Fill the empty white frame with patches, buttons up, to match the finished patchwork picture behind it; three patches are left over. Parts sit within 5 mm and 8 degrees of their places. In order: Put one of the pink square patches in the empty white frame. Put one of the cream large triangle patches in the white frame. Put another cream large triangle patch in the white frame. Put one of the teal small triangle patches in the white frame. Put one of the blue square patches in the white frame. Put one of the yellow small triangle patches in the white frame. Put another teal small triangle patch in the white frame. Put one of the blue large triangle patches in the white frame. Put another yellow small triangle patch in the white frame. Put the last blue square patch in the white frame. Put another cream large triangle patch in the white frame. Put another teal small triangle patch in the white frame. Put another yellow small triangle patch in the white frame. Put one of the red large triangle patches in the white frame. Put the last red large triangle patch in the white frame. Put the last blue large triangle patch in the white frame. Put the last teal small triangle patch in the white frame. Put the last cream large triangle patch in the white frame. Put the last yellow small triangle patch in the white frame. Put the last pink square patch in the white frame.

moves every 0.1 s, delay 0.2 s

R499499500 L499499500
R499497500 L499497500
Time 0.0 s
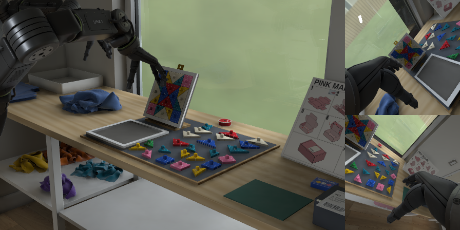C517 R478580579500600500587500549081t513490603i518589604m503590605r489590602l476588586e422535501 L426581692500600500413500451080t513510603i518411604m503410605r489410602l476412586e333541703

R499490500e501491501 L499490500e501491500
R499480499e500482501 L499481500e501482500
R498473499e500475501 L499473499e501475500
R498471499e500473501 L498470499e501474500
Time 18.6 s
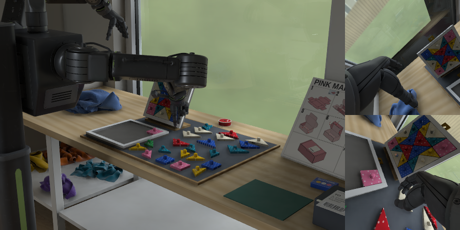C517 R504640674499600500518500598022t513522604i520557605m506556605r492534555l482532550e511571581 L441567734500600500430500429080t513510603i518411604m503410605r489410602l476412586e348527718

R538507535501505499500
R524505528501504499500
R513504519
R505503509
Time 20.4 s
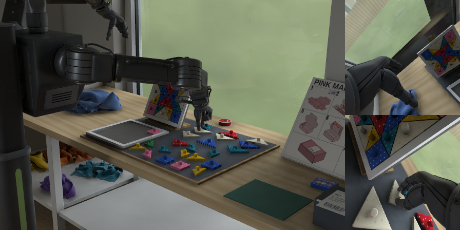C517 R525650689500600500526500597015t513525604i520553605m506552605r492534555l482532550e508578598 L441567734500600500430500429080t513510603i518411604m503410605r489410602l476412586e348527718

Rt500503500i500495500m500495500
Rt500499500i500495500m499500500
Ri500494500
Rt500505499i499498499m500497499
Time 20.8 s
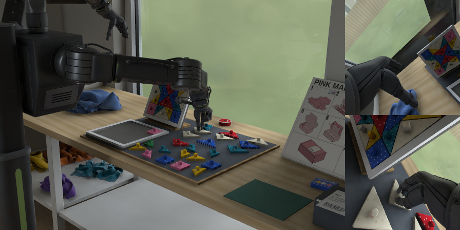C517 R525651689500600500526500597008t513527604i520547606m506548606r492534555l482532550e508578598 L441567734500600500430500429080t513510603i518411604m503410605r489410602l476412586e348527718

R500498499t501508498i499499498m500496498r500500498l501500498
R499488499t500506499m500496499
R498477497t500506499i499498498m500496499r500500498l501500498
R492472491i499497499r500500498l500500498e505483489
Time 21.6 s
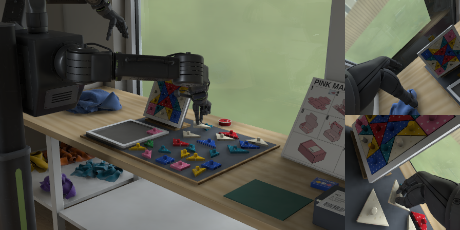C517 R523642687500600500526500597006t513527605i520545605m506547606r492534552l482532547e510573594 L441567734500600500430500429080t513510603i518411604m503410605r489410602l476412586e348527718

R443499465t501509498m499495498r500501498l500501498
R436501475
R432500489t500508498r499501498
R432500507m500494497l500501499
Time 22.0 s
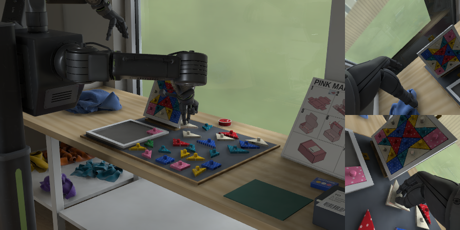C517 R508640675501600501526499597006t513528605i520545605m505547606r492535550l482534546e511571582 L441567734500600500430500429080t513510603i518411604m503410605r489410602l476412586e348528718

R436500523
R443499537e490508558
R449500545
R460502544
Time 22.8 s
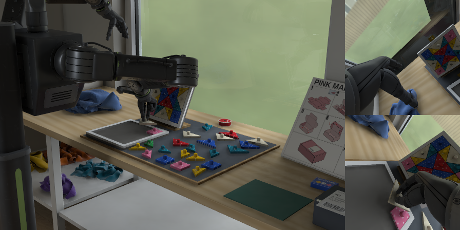C517 R469641690500600500526500597006t513528605i520545606m505547606r491536548l482535544e505578607 L441567734500600500430500429080t513510603i518411604m503410605r489410602l476412586e348527718

Rt499506498i500498499r500499501
Rl500500501
R500499499
Rr500500501
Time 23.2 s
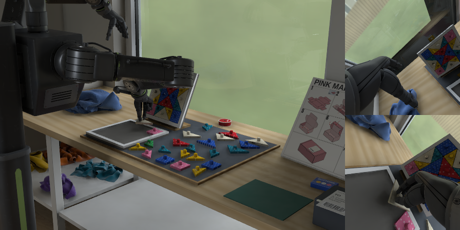C517 R466642695500600500526500597006t512528605i520545605m505547606r491536548l482535544e503579611 L441567734500600500430500429080t513510603i518411604m503410605r489410602l476412586e348527718

R500500499
R501505499500497500500
R501512500499495499500t500507498
R501515500
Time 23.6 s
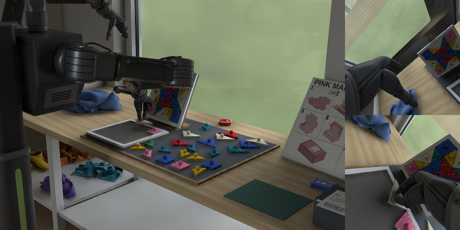C517 R466642695500600500525500597006t512527605i520545605m505547606r491535550l481535545e503579611 L441567734500600500430500429080t513510603i518411604m503410605r489410602l476412586e348527718

R500514500500498500500
R501510500
R502506501t500508498m499494497r500500499
R503503501e499498503
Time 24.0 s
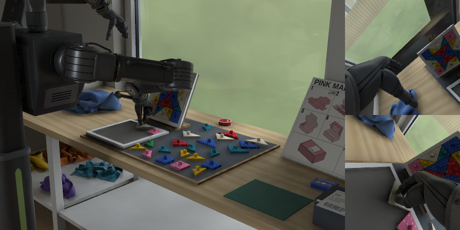C517 R467647695500600499521501598006t512528605i520545605m505547606r491535550l481535545e502581611 L441567734500600500430500429080t513510603i518411604m503410605r489410602l476412586e348527718

Rl501500499e499498503
Rm500494497
hold
hold
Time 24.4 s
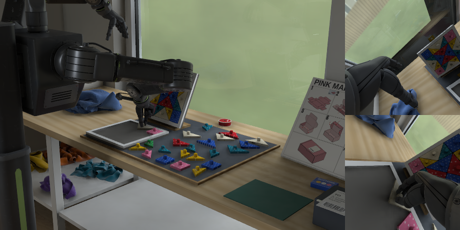C517 R468648696500600500521500598006t512528605i520545605m504547606r491535549l482535545e502582612 L441567734500600500430500429080t513510603i518411604m503410605r489410602l476412586e348527718

R500500499t500504499i500499500m500497499
R500501499t499500500i500499500m499500500
Rt500499500i500501500m500501500
Rt500498500i500502500m500502500
Rt500498500i500503500m500503500
Rt500497500i500504500m500503500
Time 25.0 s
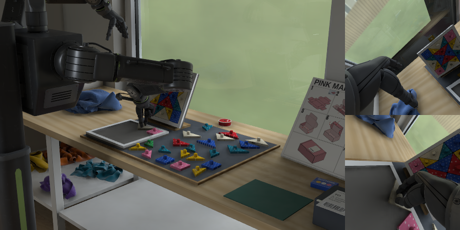C517 R468649696500600500521500598008t512526605i520546605m504548606r491535549l482535544e502582612 L441567734500600500430500429080t513510603i518411604m503410605r489410602l476412586e348527718

Rt500494500i500508500m500508500r500500502l500499502
Rm501508500r500500503l500498502
Rt500495500m501507500r500500503l501498503
R500498499t500496499i500503500m501506499r500500503
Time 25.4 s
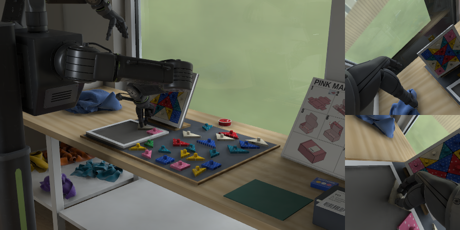C517 R468649696500600500521500598017t512523605i520552605m504553605r491535550l482534545e502582612 L441567734500600500430500429080t513510603i518411604m503410605r489410602l476412586e348527718

R500491499t500499500i499503500l500500501
R502483497t500502500m500501500r500500502l500500502
R508479491500503500500i500501500m500498500
R517480484500505500500m500497501
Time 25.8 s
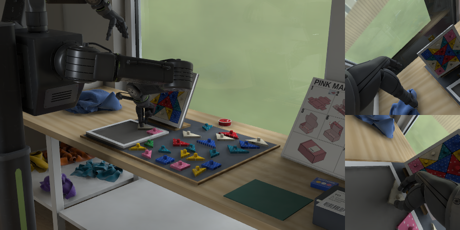C517 R468647696500600500521500598026t512519604i520556605m505560604r492535553l482532548e502582612 L441567734500600500430500429080t513510603i518411604m503410605r489410602l476412586e348527718

R529484475500509500500r500499501l500500501e513489472
R541488467500512500500e515489462
R552493461500515500500e515491453
R558496459500516500500r500500501e512494451
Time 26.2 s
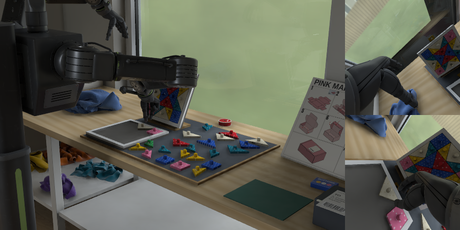C517 R475641690500600500529500596023t512521604i520557605m505557606r492534555l482532550e505578606 L441567734500600500430500429080t513510603i518411604m503410605r489410602l476412586e348527718

R562499460500517500500e509494452
R564500462500517500500e506493455
R566500466500518500500
R567499469499517500500
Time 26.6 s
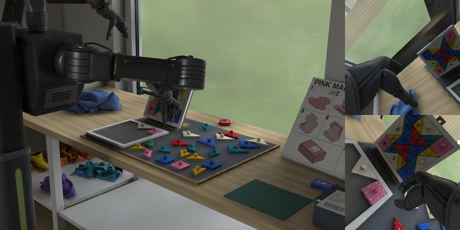C517 R496639676500600500547500588023t512521604i520557605m505557606r492534556l482532550e510575589 L441567734500600500430500429080t513510603i518411604m503410605r489410602l476412586e348527718

R569499473499517499500
R570499476500517499500
R571499479500518499500e500496493
R572500483500518499500
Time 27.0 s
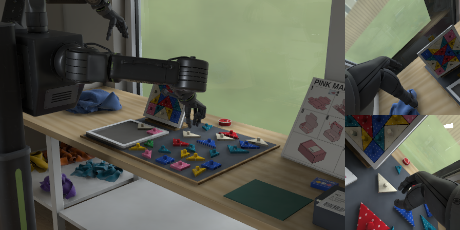C517 R520640666500600500564501577023t512521604i520557605m505557606r492534556l482532550e511573576 L441567734500600500430500429080t513510603i518411604m503410605r489410602l476412586e348527718

R572500487500518499500
R572502490500517499500
R573504494500517499500
R571505497500517499500
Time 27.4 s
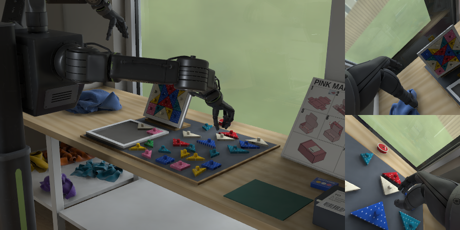C517 R546640660499600500580501561023t512521604i520557605m505557606r492534556l482532550e511573574 L441567734500600500430500429080t513510603i518411604m503410605r489410602l476412586e348527718

R561506500500515499500
R548506502500512499500
R532505502500508499500
R519504502500505498500
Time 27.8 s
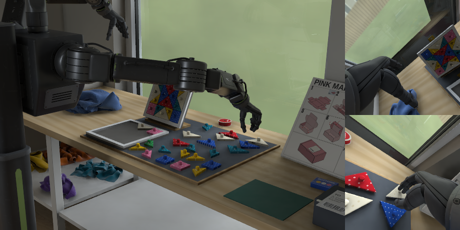C517 R571642659499600500590501544023t512521604i520557605m505557606r492534556l482532550e511576586 L441567734500600500430500429080t513510603i518411604m503410605r489410602l476412586e348527718

R509503501
R503501501500501499500
hold
hold
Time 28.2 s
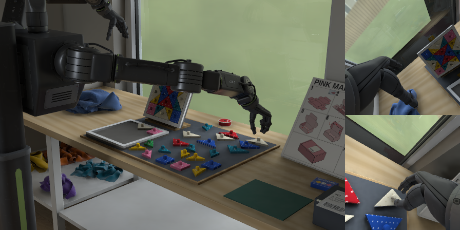C517 R578644659500600500592500539023t512521604i520557605m505557606r492534556l482532550e509579595 L441567734500600500430500429080t513510603i518411604m503410605r489410602l476412586e348527718

hold
R498499499
hold
R498502499
R498509499
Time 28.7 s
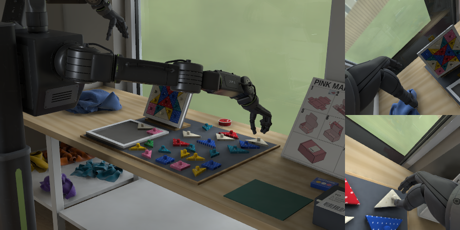C517 R578644660500600500592500539023t512521604i520557605m505557606r492534556l482532550e508579596 L441567734500600500430500429080t513510603i518411604m503410605r489410602l476412586e348527718

R498514500
R498515500
R498513500t500505500i500495500m500494500
R498509499
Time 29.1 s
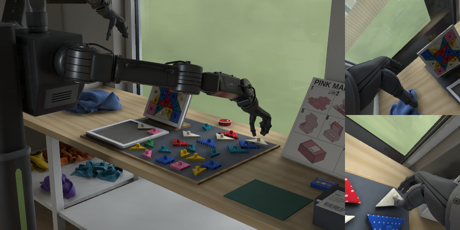C517 R578646660500600500592500538023t512521604i520557605m505557606r492534556l482532550e508581597 L441567734500600500430500429080t513510603i518411604m503410605r489410602l476412586e348527718

R499505499t500505500i500495500m500494500
Rt500504500i500495500m500494500
Rt500504500i500495500m500494500
Rt500504500i500495500m500494500
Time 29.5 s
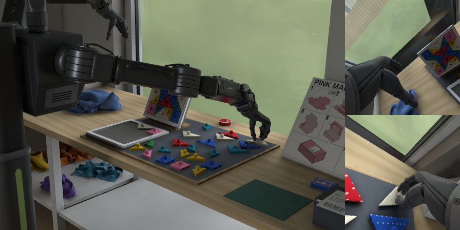C517 R578650660500600500592500539013t513526604i520552605m505551606r492534556l482532550e507583598 L441567734500600500430500429080t513510603i518411604m503410605r489410602l476412586e348527718

Rt500500499i500494500m500500499
Ri500494500
Rt500506499i499498499m500496498
Rt501511498i498498498m499493498r500500498l501501498
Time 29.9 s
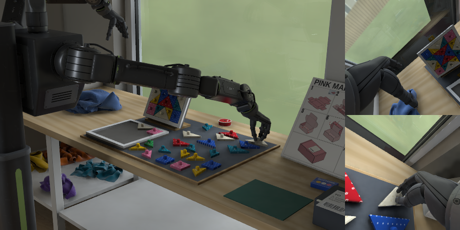C517 R578650660500600500592500539008t513527605i521547606m506548606r492534556l482532550e507583599 L441567734500600500430500429080t513510603i518411604m503410605r489410602l476412586e348527718

R498493498t501510498i499499498
R498482498t501508498r500500497e504487495
R492474499500497500500t501507498m500495498l500500498
R482471501500494500500t500506498r500500498l500500498
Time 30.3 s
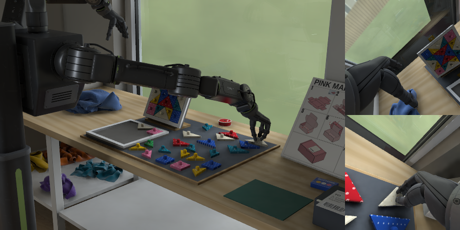C517 R578650660500600500592500539006t512528605i520546606m505548606r492534554l482533548e507583598 L441567734500600500430500429080t513510603i518411604m503410605r489410602l476412586e348527718

R467477502500488500500r500500498
R451484503500482500500t499507498i499497499r500500498l500501499
R437492504500477500500t499508498m500495498l500501499
R427496505500474501500t499509498m500494498r500501498l500501499
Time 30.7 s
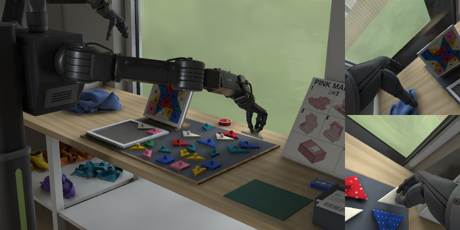C517 R573642660500600499589500545006t513528605i521546605m505547606r492534552l482533546e510576590 L441567734500600500430500429080t513510603i518411604m503410605r489410602l476412586e348527718

R422498505500472501500l500500498e501493471
R421499506500471501500r500501498
R420499506500471501500
R420500506500471501500
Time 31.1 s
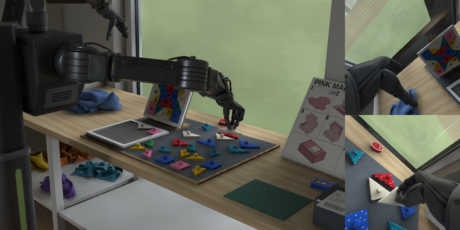C517 R549640662501600500573500569006t513529605i520546605m506548606r492535550l482534545e511573577 L441567734500600500430500429080t513510603i518411604m503410605r489410602l476412586e348527718

R420500506500471501500
R420500505500471501500
R420499506500471502500e500500507
R420499506500471502500e501499511
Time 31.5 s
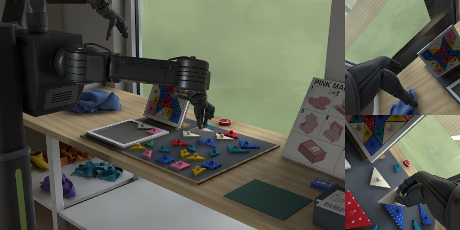C517 R522640664501600500545500590006t513529605i520546605m506548607r492535549l482534544e511573571 L441567734500600500430500429080t513510603i518411604m503410605r489410602l476412586e348527718

R420500506500471501500e501500519
R421500506500471501500e501503523
R427501505500473501500e500503527
R438503504500477501500e500504525
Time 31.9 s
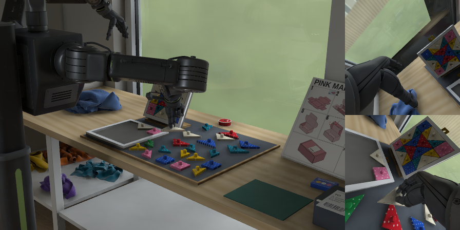C517 R494640666501600500511500599006t513529605i520546605m506548607r492535549l482534544e511573574 L441567734500600500430500429080t513510603i518411604m503410605r489410602l476412586e348527718

R454505503500483501500e499505522
R470505502500489501500e499504516
R483503501
R492501500501497500500
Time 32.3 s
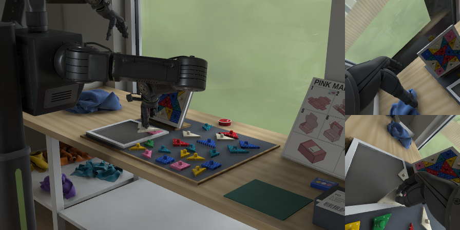C517 R471641668500600500483500598006t513529605i520546605m506548607r492535549l482534544e511574582 L441567734500600500430500429080t513510603i518411604m503410605r489410602l476412586e348527718

hold
R499500499
hold
Rt498508497l500501500
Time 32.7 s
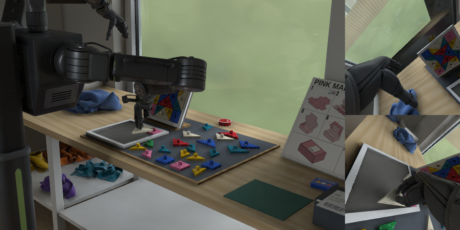C517 R467641668500600500477500597006t513529605i520546605m506548607r492535549l482534544e511575585 L441567734500600500430500429080t513510603i518411604m503410605r489410602l476412586e348527718

R500503499500498500500
R500509499500492500500
R500514499500490500500
R500515500
R500512499
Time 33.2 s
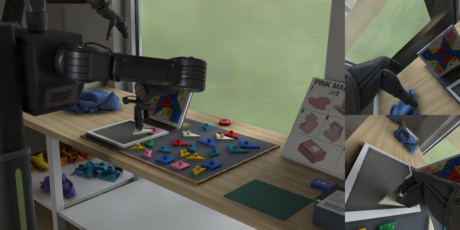C517 R467643668500600500474500597006t512529605i520546605m506548607r492535548l482535544e511575585 L441567734500600500430500429080t513510603i518411604m503410605r489410602l476412586e348527718

R501508498
R502504497
R502502497
hold
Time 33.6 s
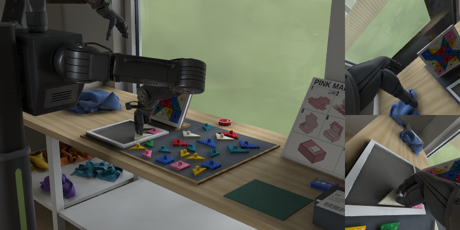C517 R467648668500600500468500595006t512529605i520546605m506548607r492535548l482535544e510576586 L441567734500600500430500429080t513510603i518411604m503410605r489410602l476412586e348527718

hold
hold
R500501498t500504499i500499500m500497499
Rt500501500i500499500m500499500
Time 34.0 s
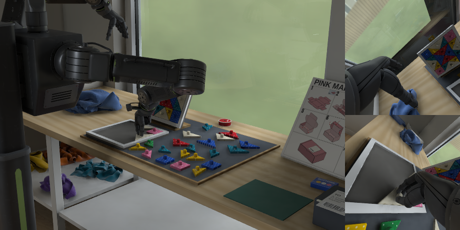C517 R468648667500600500468500595006t512529605i520546605m506548607r492535548l482535544e510577585 L441567734500600500430500429080t513510603i518411604m503410605r489410602l476412586e348527718

R500501499t500499500i500501500m500501500
Rt500498500i500502500m500502500
Rt500498500i500503500m500503500
R499501499t500497500i500503500m500504500
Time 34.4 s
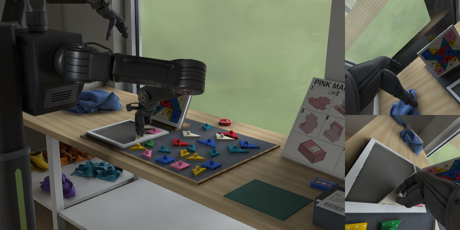C517 R468648667500600501468500595008t513527605i521547606m506548607r492535548l482535544e510577585 L441567734500600500430500429080t513510603i518411604m503410605r489410602l476412586e348527718

Rt500495500i500506500m500509500r500500502l500500501
Rt500497500i499505500m500509500l501498503
Rt500497500m500508500r500497503
R500499499t500498500i500502500m500505499r500498503l500499502
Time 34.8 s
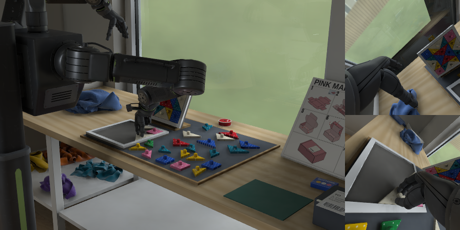C517 R468649667500600500468500595016t512524605i521552606m506553606r492535549l482535544e510577585 L441567734500600500430500429080t513510603i518411604m503410605r489410602l476412586e348527718

R500491499t500496500i500503500m499504499r500499503l500500501
R501483497m500500499r500500502l500500501
R505479491500502500500t500499500m500498501r500500502l500500501
R512480482500505500500m500497501l500500501
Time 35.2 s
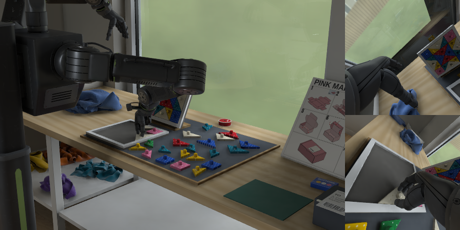C517 R468647667500600500468500595024t512522605i520556606m505560605r492533553l482533547e510576585 L441567734500600500430500429080t513510603i518411604m503410605r489410602l476412586e348527718

R521485470500509500500t500501500l500500501
R528491460500513500500r500501501l500500501e498490448
R534498452500515500500l500500501
R536503449499516500500l501500501
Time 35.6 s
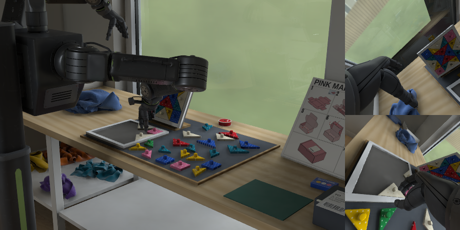C517 R473641660500600501475499597023t512521605i520557606m505557606r492533554l482533548e511573577 L441567734500600500430500429080t513510603i518411604m503410605r489410602l476412586e348527718

R532507453499514500500
R526507462499512500500l501500501
R518506474500508500500l500500501
R511505484500505500500
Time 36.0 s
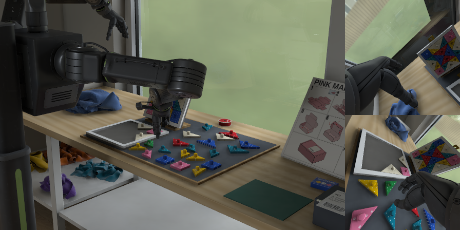C517 R486642643500600501493499600023t512521605i520557606m505557606r492534555l482533549e508571555 L441567734500600500430500429080t513510603i518411604m503410605r489410602l476412586e348527718

R505503492
hold
hold
hold
